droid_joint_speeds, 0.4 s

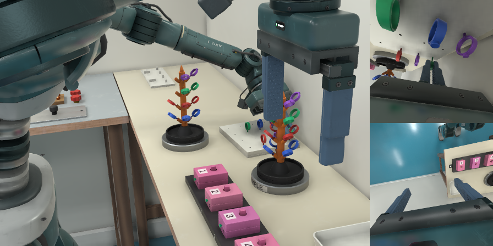R joints 1 102 14 126 -72 95 -142, 315 -362 324, 0 0 -100, 0 100 0, 110. L joints 64 33 -88 38 -44 55 85, 617 229 41, 24 -67 -71, 96 29 5, 7. Torso joints 476. Base. Camera 88 -767 515, 24 90 -37, 96 -27 -5

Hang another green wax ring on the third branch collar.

[0.00, 0.00, 0.00, 0.00, 0.00, 0.00, 0.00, 0.00, 0.19, 0.39, -0.06, 0.67, -0.10, -0.12, 0.29, 1.00, 0.000, 0.000, 0.000, 0.000]
